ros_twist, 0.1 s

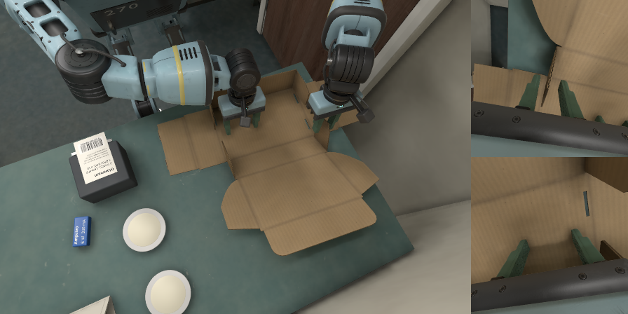R 527 134 16, 19 -2 -98, -11 -99 0, 70. L 633 317 78, 19 -2 -98, -10 -100 0, 31. Base. Camera 820 -53 738, -28 18 -94, 41 91 5

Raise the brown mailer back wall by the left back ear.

right_twist: {linear: {x: 0.000, y: 0.000, z: 0.000}, angular: {x: 0.00, y: 0.00, z: 0.00}}
right_gripper: {position: 0.070}
left_twist: {linear: {x: 0.009, y: -0.004, z: 0.002}, angular: {x: 0.00, y: 0.00, z: 0.00}}
left_gripper: {position: 0.031}
cmd_vel: {linear: {x: 0.000, y: 0.000}, angular: {z: 0.00}}
